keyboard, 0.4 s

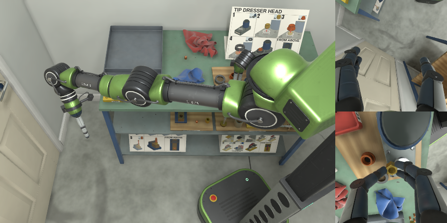R 366 1272 986, 0 100 -2, -9 -2 -100, 16, tips 0 -17 145, 12 16 146, -12 17 146. L -356 1081 617, 0 100 0, 47 0 -88, 126, tips 0 75 145, 12 -74 147, -12 -74 147. Base. Camera 1369, 0 85 52, 100 0 0

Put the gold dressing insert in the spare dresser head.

R> a5 f3 s10 q2 x15 thumb 0 -1 0 index 0 2 0 middle 0 2 0
